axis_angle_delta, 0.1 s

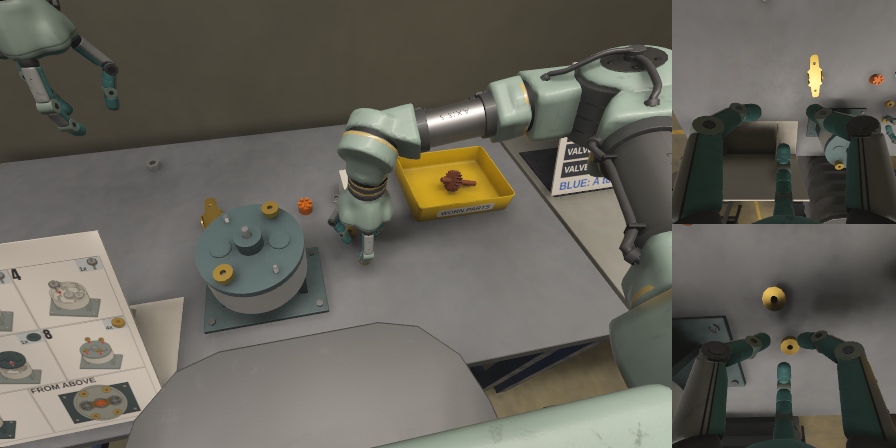R 444 -126 50, 0 0 -100, -54 -84 0, 37, tips 0 -26 146, 23 13 146, -23 14 146. L 590 273 290, 0 0 -100, 50 -87 0, 59, tips 0 37 147, 33 -19 147, -32 -19 147. Camera 101 -13 570, 60 -11 -79, -18 -98 0

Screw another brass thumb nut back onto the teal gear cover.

right position: -1.1 -0.7 -0.9; gripper: 3.8; thumb: 0.0 0.0 0.0; index: 0.0 0.0 0.0; middle: 0.0 0.0 0.0
left position: 0.0 0.0 0.0; gripper: 5.8; index: 0.0 0.0 0.0; middle: 0.0 0.0 0.0
